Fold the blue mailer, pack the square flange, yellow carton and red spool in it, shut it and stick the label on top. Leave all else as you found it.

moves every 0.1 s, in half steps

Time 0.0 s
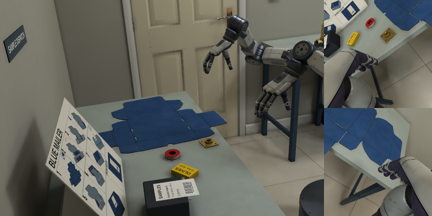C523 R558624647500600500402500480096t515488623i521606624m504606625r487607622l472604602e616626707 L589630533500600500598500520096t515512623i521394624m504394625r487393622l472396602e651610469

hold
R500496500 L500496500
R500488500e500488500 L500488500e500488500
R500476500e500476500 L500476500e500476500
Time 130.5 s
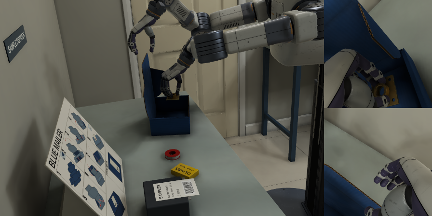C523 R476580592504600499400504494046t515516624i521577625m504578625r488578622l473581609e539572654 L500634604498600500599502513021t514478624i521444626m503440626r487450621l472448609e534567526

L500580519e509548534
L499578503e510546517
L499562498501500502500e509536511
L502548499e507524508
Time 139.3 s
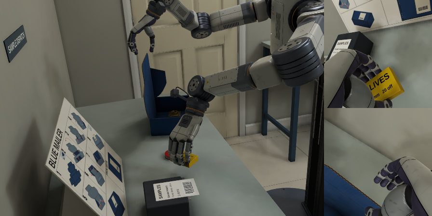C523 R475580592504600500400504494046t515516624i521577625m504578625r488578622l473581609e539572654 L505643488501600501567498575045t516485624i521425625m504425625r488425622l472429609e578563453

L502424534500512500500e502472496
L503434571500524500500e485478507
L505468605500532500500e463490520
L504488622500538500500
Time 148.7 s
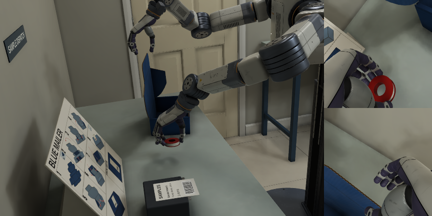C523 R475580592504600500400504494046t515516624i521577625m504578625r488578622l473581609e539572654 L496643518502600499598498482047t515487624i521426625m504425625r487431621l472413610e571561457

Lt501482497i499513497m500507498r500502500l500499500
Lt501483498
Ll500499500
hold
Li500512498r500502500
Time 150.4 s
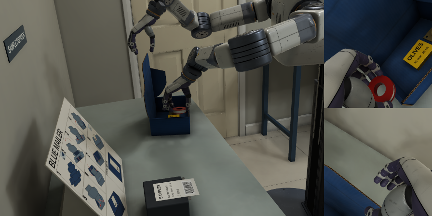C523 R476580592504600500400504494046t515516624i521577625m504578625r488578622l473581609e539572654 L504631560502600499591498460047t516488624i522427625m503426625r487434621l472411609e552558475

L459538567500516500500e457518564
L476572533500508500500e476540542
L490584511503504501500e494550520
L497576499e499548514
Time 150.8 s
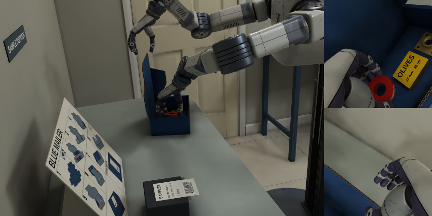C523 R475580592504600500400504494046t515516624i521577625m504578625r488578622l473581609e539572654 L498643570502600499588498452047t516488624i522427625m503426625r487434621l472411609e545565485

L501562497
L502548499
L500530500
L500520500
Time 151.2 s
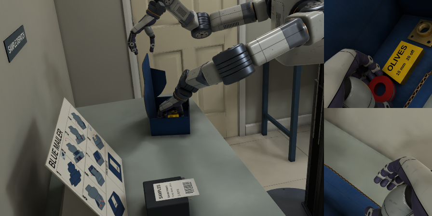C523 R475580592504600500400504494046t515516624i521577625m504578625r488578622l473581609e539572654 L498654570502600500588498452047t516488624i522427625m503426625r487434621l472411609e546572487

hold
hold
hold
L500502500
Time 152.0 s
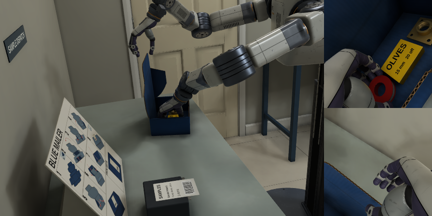C523 R476584593504600500400504494037t515520624i521572625m504573625r487573622l472576609e539572656 L498655570502600500588499452049t516489624i521426626m504425626r487434621l472411609e546572487

R504544507i500495500m500496500r500494500l500494500 L500498500t500505500i500495500m500495500r500494500l500495498
R503542505t500504500i500495500m500496500r500494500l500495500 L502484499t500511500i500483500m500486500r500483501l500492497
R503540505501498502500t500504500i500495500m500496500r500494500l500495500 L504464500t500507500i500486500
R502524503t500504500i500495500m500496500r500494500l500495500 L511436498t500501500i500491500m500492500r500485500l500497499e499458487
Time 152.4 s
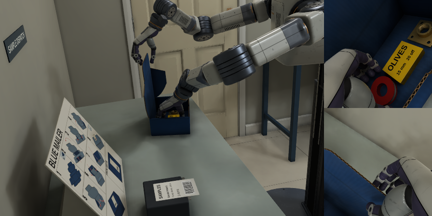C523 R476593594503600500400503494028t515525624i521566625m504569625r487566622l472569609e541577659 L499651570501600500588499452071t516498625i521412626m504413626r487419622l472405607e546571486

R501510502500500500500t500504500i500495500m500496500r500494500l500495500 L517414497498500501500r500492500l500502501
Rt500504500i500494500m500496500r500494499l500495500 L516414488501508509500l500505502
Rt500504500i500494500m500496500r500494499l500495500 L511432475504520519500i500501500
Rt500504500i500494500m500496500r500494500l500495500 L501460455509532534500
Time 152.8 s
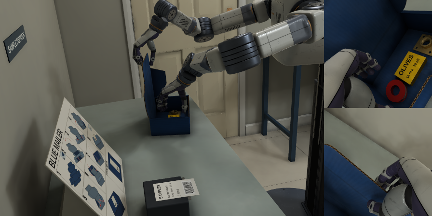C523 R477594594503600500400503494017t515529624i521559626m504564625r487558621l472563609e542578660 L501634568494600501584505446070t516496625i521410626m504411626r487411622l472408608e549561478

Rt500505500i500494500m500496500r500495500l500495500 L493484439512542547500
Rt500505500i500494500m500496500r500495500l500495500 L491498431512548551500
Rt500505500i500494499m500496500l500495500 L485502429512550551500
Rt500505500m500495500l500495500 L480504425512550551500
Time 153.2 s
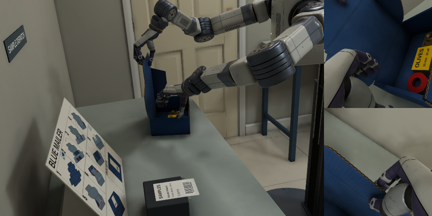C523 R477594594503600500400503494006t515535624i521552626m504559625r487552622l472556609e542578660 L498631555462591517554537425070t516496625i521411626m504411626r487411622l472409608e566567461

Rt500505500i500499500m500495500 L475504417512548551500
R500502500t499500500m500495500 L463504403512544547500
R500506500m500495500 L447500397509538539500
R498510501t500506498i500495498m500500499r500496500l500496500 L420490415506522525500
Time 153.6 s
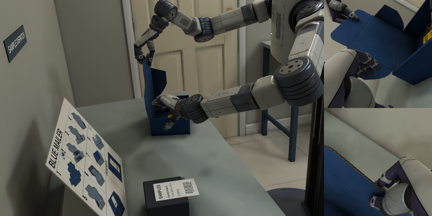C523 R477594594503600500400503494002t515535625i521553626m504553625r487551621l472553609e542578660 L489631536443572539512555417070t516496625i521411626m504411626r487411622l472409608e580577455

R498510501t501515495i500492497m500500498 L401482448
R499510503t503522492i499490496m500498498 L401484495
R501510502t503522492i499488495r501497499 L417488525
R500510500t502520493r501496498 L452494525
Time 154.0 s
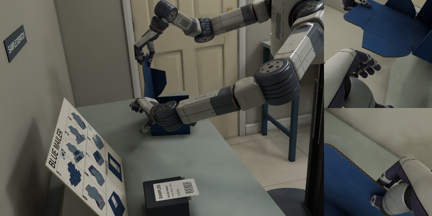C523 R477595594503600500400503494000t515539624i521552626m504552624r487549622l472549609e542579660 L469628531442569542507556417070t516496625i521411626m504411626r487411622l472409608e567578464

L483498510
hold
L500500500500500500500
hold
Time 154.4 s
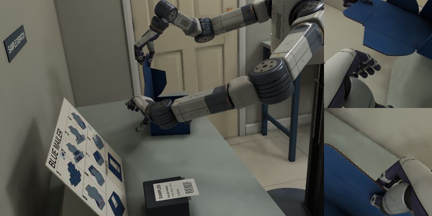C523 R477595594503600500400503494000t516539624i522552626m504551624r487548622l472549609e542579660 L468627533442569542507556417070t516496625i521411626m504411626r487411622l472409608e565578465

L498502504
L502502527
R500510500 L513502548
L535502539
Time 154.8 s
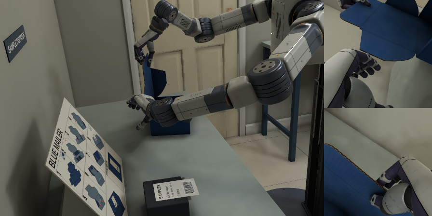C523 R477595594503600500400503494000t515539624i522552626m504551624r487548622l472549609e542579660 L469627538442570542507556417069t516496625i521412626m504411626r487411622l472409608e565579465

L557504517
L566506521501502497500i501497499
L564504529499500494500i501497499
L557502540499496487500i501497499
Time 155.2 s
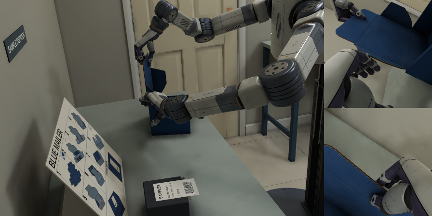C523 R477595595503600500400503494000t515539624i522552626m504551624r487548622l472549609e542579660 L481628542443570542508556418069t516496625i520412625m504411626r487411622l472409608e572578460

L548502548503492482500
L538502554508480479500
L534502559512468477500
Rt503520492i498487495 L527502556514460477500i502497500
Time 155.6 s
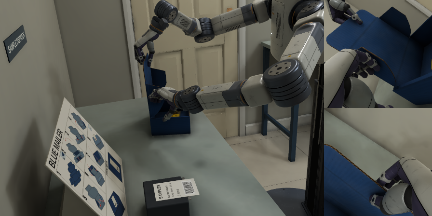C523 R477595595503600500400503494000t515539624i522552626m504551624r487548622l472549609e542579660 L490628553448577538529557423069t516496625i520412625m504411626r487411622l472409608e574579459

L519502551515452479500
L507502547513448483500
L500500549511448484500
L494500548511448487500i501496500e487580567
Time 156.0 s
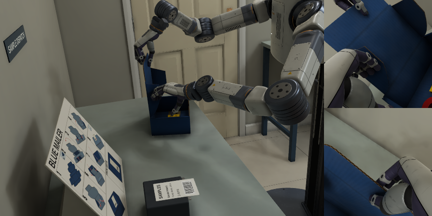C523 R477595595503600500400503494000t516539624i523552626m504551624r487548622l472549609e542579660 L493628563448581527561557446070t515496625i522411625m503411626r487411622l472409608e576596466

L489500544510450489500i500497500e480572575
L481500537508456490500m501499500e476560576
L473500528506464494500e474544572
L469500521504470495500i499501501
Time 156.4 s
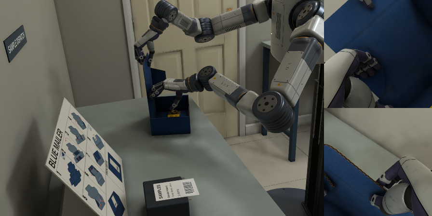C523 R477595595503600500400503494000t516539624i523552626m504551624r487549622l472549609e542579660 L490628571446583515578555472070t516496625i522408625m504413625r487411622l472409608e572609481

Ri497486494m500498499 L468502517502474496500i499502501m501497500
L477502512501484497500i499502500m501496500
Lm501495500
hold
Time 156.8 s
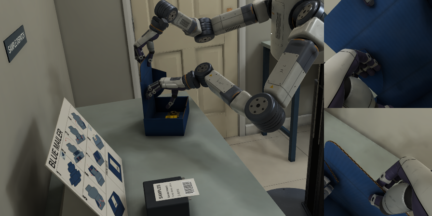C523 R477595595503600500400503494000t516539624i522553626m504551623r488546621l472549609e542579660 L487628573446584510582554483068t516496625i521411626m504413625r487411622l472409608e569612489

L497502499
L517502497499500494500m500494500
L538500493499500487500m500494499
L552500490500502488500
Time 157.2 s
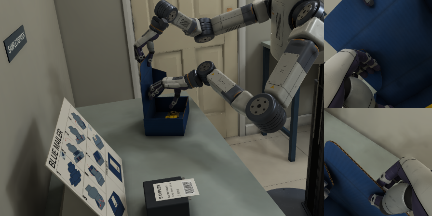C523 R477595595503600499400503494000t516539624i522553626m504551623r488546621l472549609e542579660 L491628572450586509584551483071t516496625i521411625m504409625r487411622l472409608e570612488

L559498490499502494500e519498474
L565498488499504498500m501500500e527498467
R501510497501500502500 L569496482498510501500m500501501e537494457
R511508498502500522500 L556494457496522498500m500503501e539462422
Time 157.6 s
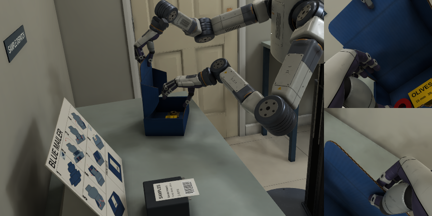C523 R477595594502600499400502495000t516539624i522552626m504551623r488546621l472549609e542579660 L505627570452587511584549479072t516496625i521411625m505408625r487411622l472409608e576612481

R521504499504500542500t502519492i497484493r500499500 L536490429493532492500e538420393
R525504499504500549500 L513486410491536482500m500502500
R523504500503500547500 L499488402489538474500
R521504499504500545500t502518493i503487495m500497498r501498499 L492488414488540472500e517368424
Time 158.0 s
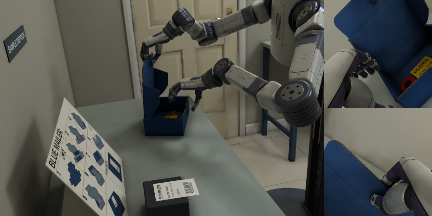C523 R480595594470595502405470494000t516539624i516552626m504551624r487547622l472549609e547586668 L511625552466593515581537455070t516496625i521411625m504410625r487411622l472409608e583590459

R519504500502500541500 L487490433488538472500e501390455
R519504500500500539500 L483490445486538473500
R519510500503500543500e524528520 L456494466484540477500
R522516498505500551500t501518493i501485494m501498499e529534520 L414496489484544482500
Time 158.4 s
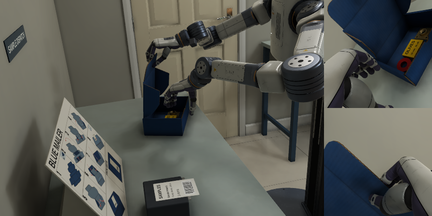C523 R483596594443582504418443494000t516539624i519553626m504551623r488547622l472549609e552592673 L507624540487599511569517430070t516496625i521411625m504410625r487411622l472409608e580573453

R522524498504500556500e534542517 L383498508485542483500
R519530500502500557500i500486494e536546513 L375500513488536488500
R512536500504500556500e533544508 L376502512489530493500
R507540500505500555500e529540501 L376502507491526496500
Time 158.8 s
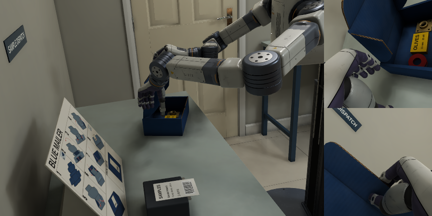C523 R487598594414551506449415492000t517540624i521554626m505552624r488549622l472549609e559600675 L482623542499600504548504413070t516496625i521411625m504410625r487411622l472409608e558573471

R501544502504500553500t499516494i498483493m500496498r501496498e524534493 L405502506492518498500
R495550503503500555500e517532485 L453504503
R492552502503500555500e509528473
R492550502504500553500e503526463
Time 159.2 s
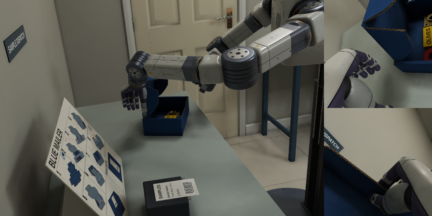C523 R487604594401512507487401489000t516541624i516553626m505553624r487550622l472549609e562606672 L470623543500600500541500409070t516496625i521411625m504410625r487411622l472409608e549573482

R492540502503500543500t500515494i503484494r501494497e500518465 L497502499
R493526504
R493514504499500503500
hold
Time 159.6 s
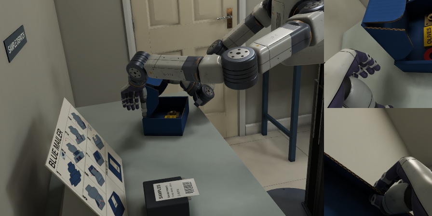C523 R487607594401492506507401487000t516540624i519553626m505552624r487550622l472549609e562609667 L470623543500600500541500409070t516496625i521411625m504410625r487411622l472409608e549573482

hold
R497502499500500500500
hold
hold
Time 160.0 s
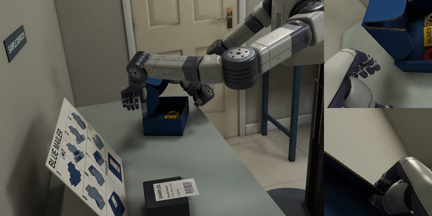C523 R487606594401490506509401487000t516539624i519553626m505552623r487549622l472549609e562608667 L470624543500600500541500409070t516496625i521411625m504410625r487411622l472409608e549573482

hold
R499500498500500500500 L499500498
hold
hold
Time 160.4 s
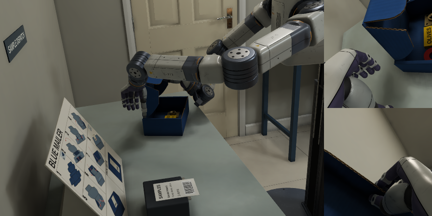C523 R488606593401490506509401487000t516539624i519552626m505552623r487549622l472549609e562608668 L470623543500600500541500409070t516496625i521411625m504410625r487411622l472409608e549573482

R496506500
hold
Rt499508497i500493497m500498499r500498499 Lt499489500i500511500m500512500r500511500l500507501
Rt500499500i500499500m500499500r500499500
Rt500498500i500502500m500502500r500502500l500502500 Lt500499500i501500500m499500500r500505500
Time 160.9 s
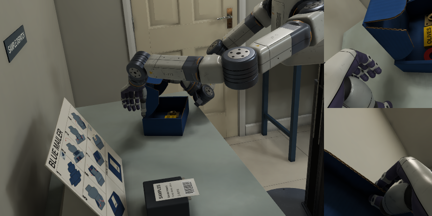C523 R488606593401490506510401487000t516538624i519554627m504552624r487550622l472549609e562608668 L470623543500600500541500409052t515487625i521420625m504420625r487420622l472415609e549573482

Rt500496500i500504500m500504500r500504500l499504500 Lt501492499i500503499m500501499r500503500l500505500
Rt500490500i499511500m500512501r500514499l500513500 Lt500497500i500503500m500503500
Rt500479500i500525497m500526501r501525499l499524500 Lm500505500
Ri501525495m500523500r501524499l500522501 Lt500497500m500501500
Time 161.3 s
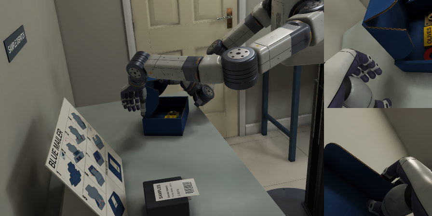C523 R487606593401490505509401487033t516524625i519571626m504572625r487570622l471568610e562608668 L470623543500600500541500409047t515484625i521422625m504422625r487422622l472420609e549573482

Rt499488500i502522495m500515500r501512500l500515500 Lt500500499m500501500
Ri502508499m500502500r500505500l500509499 Lt500501500
Ri501497502l501508498
Ri501493503r500501500l502507499 Lt500501500
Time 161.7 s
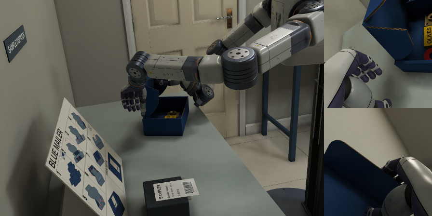C523 R487606593401491506509401487049t515516625i521582624m504578625r488578622l472582609e562608667 L470623542500600500541500409047t515485624i521423626m504422625r487422622l472420609e549573482

Ri500494502
Rl501499500
Ri500496500l500496501
hold
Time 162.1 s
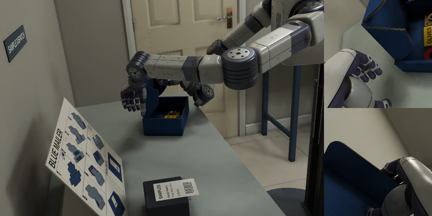C523 R487606593401491506509401487047t515516625i521579626m504578625r488578622l473582609e562608667 L470623542500600500541500409047t515484624i521423626m504422625r487422622l472420609e549573482

hold
R503498501501500497500i500497500l499499500
R508492502500502496500
R522482501498502492500
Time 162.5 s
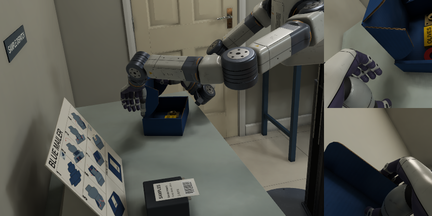C523 R488605594400493507506401487046t515516625i521576626m504578625r488578622l472581609e562608668 L469624542500600500541500409047t515484624i521423626m504422625r487422622l472420609e549573482

R541468498499500487500
R557462498499500475500i500500499
R560464499497500460500i500502500e517498532
R555468497498500450500e511496522
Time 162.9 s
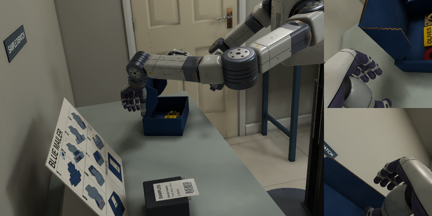C523 R500599593402517507482402489046t515516625i521577625m504578625r488578622l472581609e565608675 L470623543500600500541500409047t515484624i521423626m504422625r487422622l472420609e549573482

R543472497497500445500e503496510
R526472496496500444500e491494496
R510468497494500440500e475486482
R491462494494500436500e460478466
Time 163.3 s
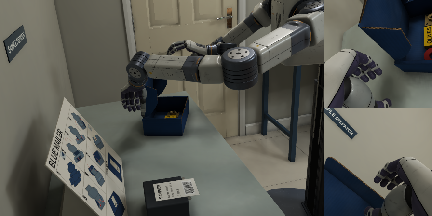C523 R505593592418557505443418492047t515516625i521577626m504578625r488578622l472581609e563606674 L470624543500600500541500409047t515484624i521423626m504422625r487422622l472420609e549573482

R478460487494500431500e448468449
R465458481494500429500e441458433
R452460475493500427500e439452422
R435464467494500431500e437432426
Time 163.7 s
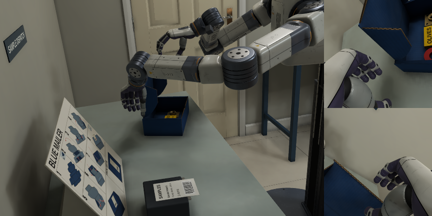C523 R498586588457590502410458496047t515516625i521577626m504578625r488578622l472581609e551598661 L470623542500600500541500409047t515484624i521423626m504422625r487422622l472420609e549573482

R416472457495498445500e438406444
R407488458496498463500e450400472
R411514469497500483500e472434484
R433524482e488472488
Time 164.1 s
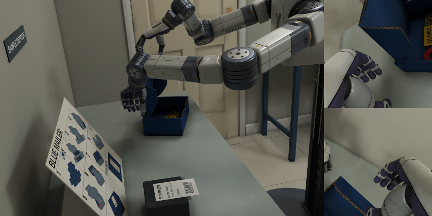C523 R480585580480598500402480496047t515516625i521578626m504578625r488578622l472581609e541580652 L469624542500600500541500409047t515484624i521423626m504422625r487422622l472420609e549573482

R470518493
hold
hold
hold
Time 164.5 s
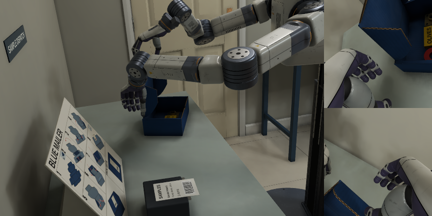C523 R478587580479598499402479496047t515516625i521578626m504578625r488578622l472581609e541579652 L470623543500600500541500409047t515484624i521423626m504422625r487422622l472420609e549573482

hold
R491512501500506500500 L480510533500512512500
R483524503500512500500 L464520564502524522500
R483532503499516498500 L463532581501532525500
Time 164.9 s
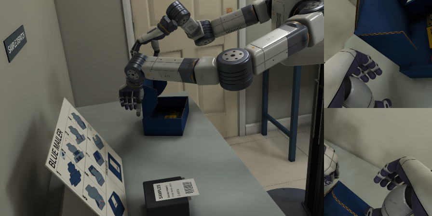C523 R476590580479598500402479502047t515516625i521578626m504578625r488578622l472581609e541580651 L464626551490599501530504405047t515484624i521423626m504422625r487422622l472420609e546575487

R492534502499514498500 L472542578499534522500
R512528497501508497500 L489548570498534513500
R531520493501502495500 L501550560497534507500
R540516492500500493500 L510552552495532503500
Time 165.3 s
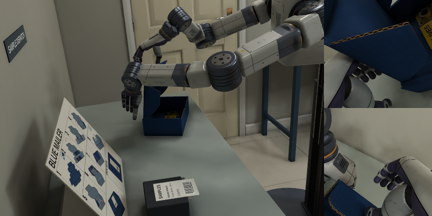C523 R480595580482598501402482506046t514517624i521578626m504578625r488578622l472581609e541583649 L462637566482598504505504400047t515484624i521423626m504422625r487422622l472420609e541581503

R541514494500500493500t501499500 L512550547495528503500
R541516494499500494500t501498500e503506505 L512546539497518502500
R538520493498500492500e502500511 L514536534498508501500
R538524493499500491500e500496512 L519526528
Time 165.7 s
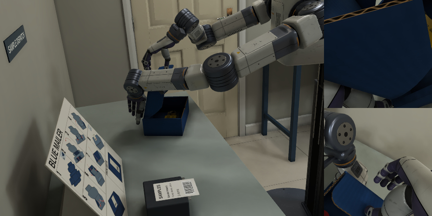C523 R488599578488599500401488507045t515517624i521578626m504578625r488578622l472581609e542585650 L465646574481598503493502400047t515484624i521423626m504422625r487422622l472420609e540585513

R537526492500500493500t500497500e498490513 L520516521
R537530492500500493500t500497500e498490513 L513510511
R538536493499500491500t500497500e502500511
R538540493499500491500e502504508
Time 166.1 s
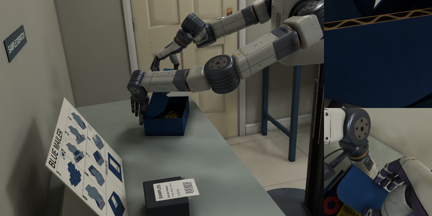C523 R497605577493600500400493507047t515514624i521576625m504578625r488578622l472581609e542584653 L468647576481598503493502400047t515484624i521423626m504422625r487422622l472420609e541586512

R536544494501500490500e501502506
R530552496501500490500e504510507
R524552497500500488500i500504500
R515530498t500501500
